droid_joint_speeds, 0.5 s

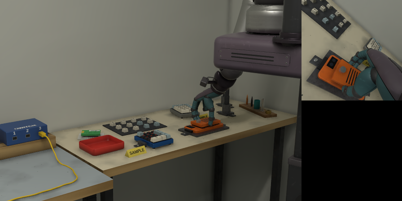R joints 59 76 17 108 -19 -31 -29, 417 -228 858, 0 0 -100, 98 -21 0, 53, tips 15 10 124, 24 78 125, 6 78 125, -10 40 59, -21 40 53. Torso joints 903. Base. Camera -442 1091 1311, 63 -74 -24, -76 -65 0

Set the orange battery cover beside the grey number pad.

[0.00, 0.00, 0.00, 0.00, 0.00, 0.00, 0.00, 0.68, 0.001, 0.004, 0.000, 0.001, -0.003, 0.000, 0.000, -0.004, -0.001, 0.000, 0.001, -0.002, -0.002, 0.003, -0.004, 0.000, 0.000, 0.000, 0.000]
